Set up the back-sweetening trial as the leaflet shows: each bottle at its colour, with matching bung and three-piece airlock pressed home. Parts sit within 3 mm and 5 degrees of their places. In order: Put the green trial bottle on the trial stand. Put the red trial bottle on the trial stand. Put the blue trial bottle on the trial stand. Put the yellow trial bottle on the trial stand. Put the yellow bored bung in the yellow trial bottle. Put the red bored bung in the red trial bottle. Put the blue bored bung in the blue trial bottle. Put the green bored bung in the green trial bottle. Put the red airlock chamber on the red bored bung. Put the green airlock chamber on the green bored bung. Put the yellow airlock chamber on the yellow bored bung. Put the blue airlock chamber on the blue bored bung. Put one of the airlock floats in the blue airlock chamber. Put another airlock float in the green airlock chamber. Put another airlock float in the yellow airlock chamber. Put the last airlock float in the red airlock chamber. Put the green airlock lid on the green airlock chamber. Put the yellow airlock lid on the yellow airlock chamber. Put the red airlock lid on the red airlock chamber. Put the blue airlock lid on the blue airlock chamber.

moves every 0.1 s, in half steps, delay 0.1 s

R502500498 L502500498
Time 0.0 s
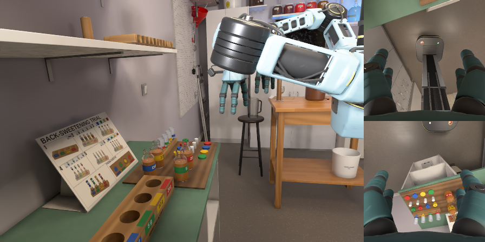C514 R585535501500600500449500414112t519434631i519566631m481566631r481434631e658468520 L540541446500600500551500586112t519566631i519434631m481434631r481566631e528497371

B501500503
B505501511
B510502523
B514503534
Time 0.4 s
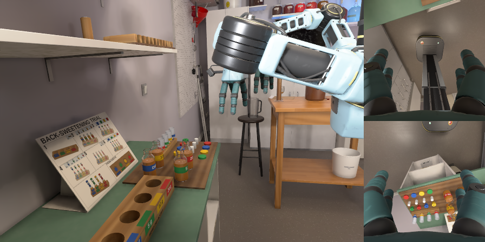C514 R582535501500600500450500413112t519434631i519566631m481566631r481434631e656468520 L539541444500600500549500587112t519566631i519434631m481434631r481566631e527497370

B518504544
R497498496 L497500496 B523505553
B526505562
B528506568
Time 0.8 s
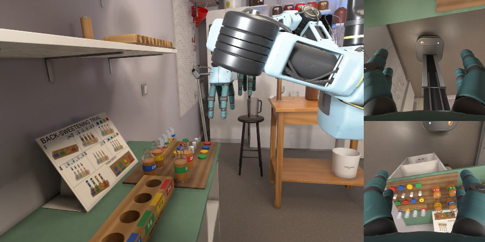C514 R561535495500600500463500407112t519434631i519566631m481566631r481434631e634468524 L527541432500600500536500593112t519566631i519434631m481434631r481566631e526497359

B530507573
B532508577
B533508579
B533508578
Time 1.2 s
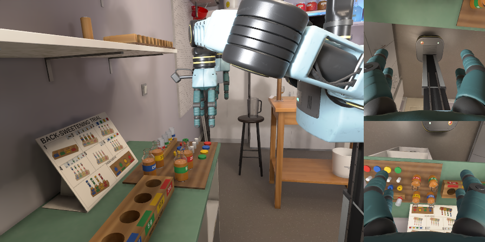C514 R532535479500600500485500401112t519434631i519566631m481566631r481434631e598468524 L512541411500600500515500599112t519566631i519434631m481434631r481566631e528497339

B532508577
B531507573
B528507568
B525506562
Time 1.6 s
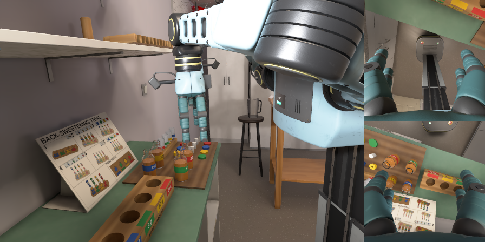C514 R506535457500600500508500400112t519434631i519566631m481566631r481434631e560468516 L502541385500600500492500600112t519566631i519434631m481434631r481566631e534497319

B522505554
B519504544
B515503534
B510502524
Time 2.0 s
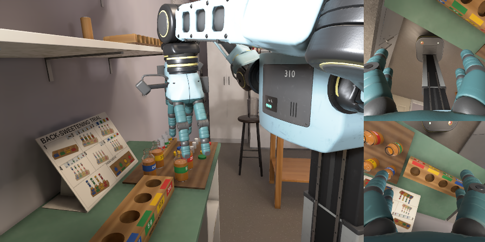C514 R492535438500600500523500403112t519434631i519566631m481566631r481434631e534468504 L499541367500600500477500597112t519566631i519434631m481434631r481566631e542497306

B505501512
hold
hold
hold
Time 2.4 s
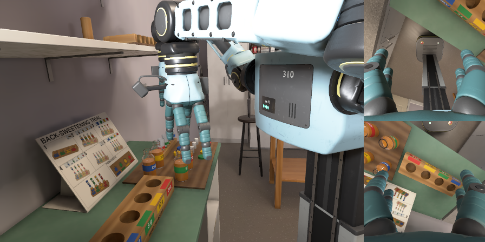C514 R490535434500600500526500403112t519434631i519566631m481566631r481434631e528468500 L499541363500600500474500596112t519566631i519434631m481434631r481566631e544497303

hold
hold
hold
hold
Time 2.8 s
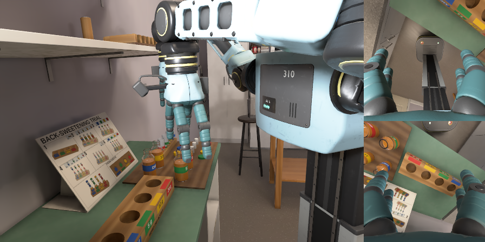C514 R490535434500600500526500403112t519434631i519566631m481566631r481434631e528468500 L499541364500600500474500596112t519566631i519434631m481434631r481566631e544497303

hold
hold
hold
hold
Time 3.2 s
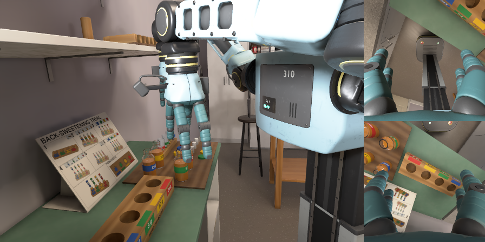C514 R490535435500600500526500403112t519434631i519566631m481566631r481434631e528468500 L499541364500600500474500596112t519566631i519434631m481434631r481566631e544497303

hold
R500498502
R498498513500502502500
R492496530503506504500
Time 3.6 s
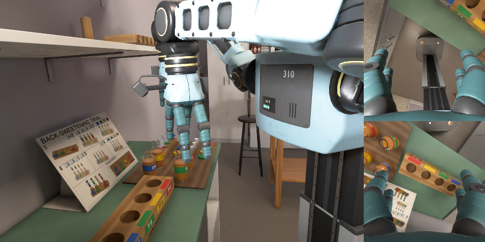C514 R489535435500600500526500403112t519434631i519566631m481566631r481434631e528468500 L499541364500600500474500596112t519566631i519434631m481434631r481566631e544497303

R484494552503512507500e527500521
R476492576504516511500e541502531
R472492599507520513500e553506541
R474494619507524513500e560516549
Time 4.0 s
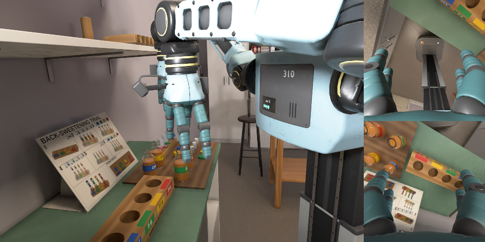C514 R486534444496600501520502402112t519434631i519566631m481566631r481434631e531468504 L499541364500600500474500596112t519566631i519434631m481434631r481566631e544497303

R479498632506526511500e566526557
R489508641504528509500e571538560
R501520640501526506500e571550564
R511536632498522502500e567562562
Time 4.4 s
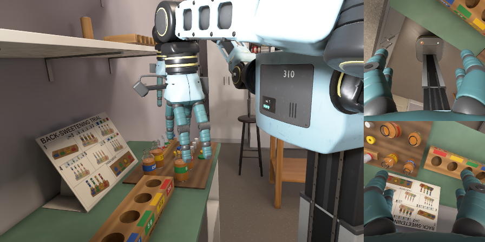C514 R482534465491599504505504400112t519434631i519566631m481566631r481434631e542473514 L499541364500600500474500596112t519566631i519434631m481434631r481566631e544497303

R521552618498518498500e556576560
R527566597495512497500e547588556
R530578570495504493500e532596551
R530586541494494491500e517604546
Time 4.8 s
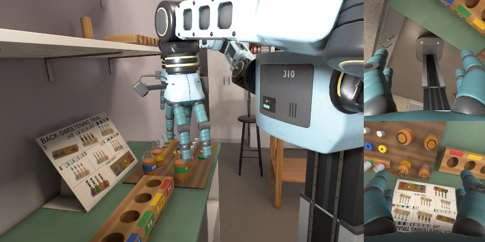C514 R485543484491600501495500400112t519434631i519566631m481566631r481434631e553485524 L499541364500600500474500596112t519566631i519434631m481434631r481566631e544497303

R527590513494486491500e499600535
R523588492496480491500e483600528
R520580476498474492500e473592519
R516570464501470494500e466580513
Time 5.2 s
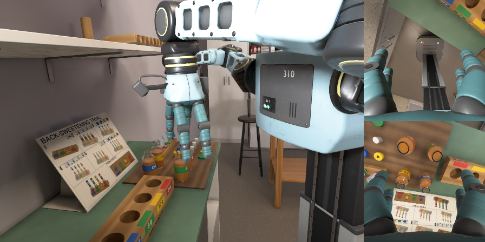C514 R489557487496600496503496400112t519434631i519566631m481566631r481434631e555501531 L499541364500600500474500596112t519566631i519434631m481434631r481566631e544497303

R514560459501468496500e462566505
R510548459504468497500e460554502
R509538464506472499500e461544499
R506528468506476499500e465530499
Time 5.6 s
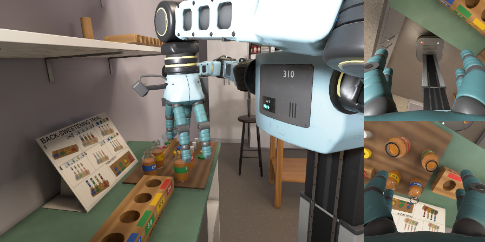C514 R491567481500600496520497402112t519434631i519566631m481566631r481434631e550513532 L499541364500600500474500596112t519566631i519434631m481434631r481566631e544497303

R505522475506480499500e469522498
R504514481504484501500e475512497
R504508487502490502500e483508497
Re492504500
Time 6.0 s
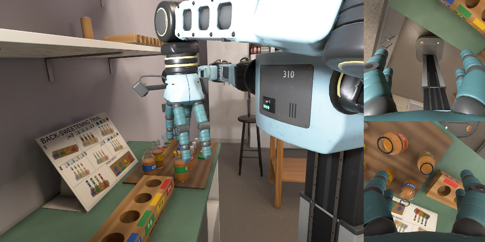C514 R491571477500600500531500405112t519434631i519566631m481566631r481434631e545517532 L499541364500600500474500596112t519566631i519434631m481434631r481566631e544497303

hold
hold
hold
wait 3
R506498499
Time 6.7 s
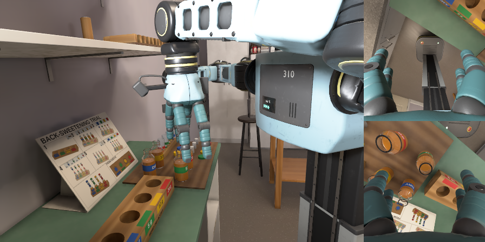C514 R491571477500600500532500405112t519434631i519566631m481566631r481434631e545518532 L499541364500600500474500596112t519566631i519434631m481434631r481566631e544497303

hold
hold
R504498497
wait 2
R502500500t500501500i500499500m500499500r500501500 L506500497
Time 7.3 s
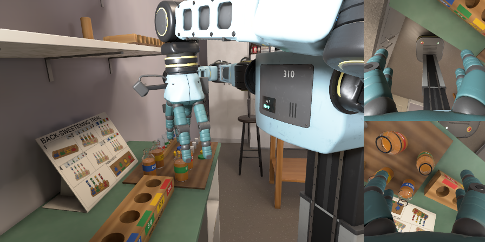C514 R491571477500600500532500405112t519434631i519566631m481566631r481434631e545518532 L499541364500600500474500596112t519566631i519434631m481434631r481566631e544497303

R496510503t500512500i500488500m500488500r500512500 L519498484
R489522504 L537498468
R490534502t500511500i500489500m500489500r500511500 L561498445
R498542500502500500500t500511499i500490499m500490499r500510499 L581498425
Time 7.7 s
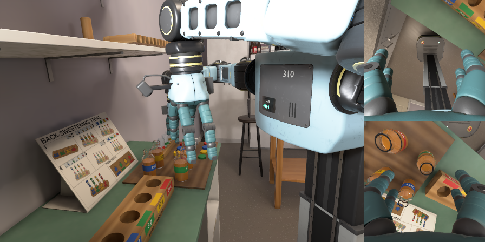C514 R490574477500600500532500405094t519445631i519556632m481556632r481444632e544518532 L502541361500600500474500596112t519566631i519434631m481434631r481566631e546497301

R509540494t500511500i500489500m500489500r500511500 L595500414
R517534493t500511500i500489500m500489500r500511500 L597500412
R515522493t500505500i500495500m500495500r500505500 L587500424
Rt500504500i500496500m500496500r500504500 L570500440
